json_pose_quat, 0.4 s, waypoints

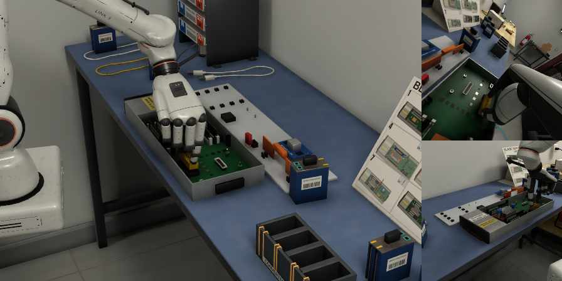R 502 -45 942, 0 -1 -100, 23 -97 1, 25, tips 21 29 178, 22 85 180, 9 64 89, -14 60 79, -31 59 72. Base. Camera 286 -1494 1805, 16 86 -49, 98 -19 -2
{"arm": {"position": [0.502, -0.045, 0.942], "rotation": [0.005, 0.993, 0.115, -0.003], "gripper": 0.025, "thumb": [0.021, 0.029, 0.178], "index": [0.022, 0.085, 0.180], "middle": [0.009, 0.064, 0.089], "ring": [-0.014, 0.060, 0.079], "little": [-0.031, 0.059, 0.072]}, "base": [0.000, 0.000, 0.000]}

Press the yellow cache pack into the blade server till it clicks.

{"arm": {"position": [0.499, -0.047, 0.942], "rotation": [0.002, 0.994, 0.111, 0.024], "gripper": 0.009, "thumb": [0.023, 0.055, 0.172], "index": [0.027, 0.057, 0.171], "ring": [-0.015, 0.060, 0.080], "little": [-0.030, 0.059, 0.073]}}
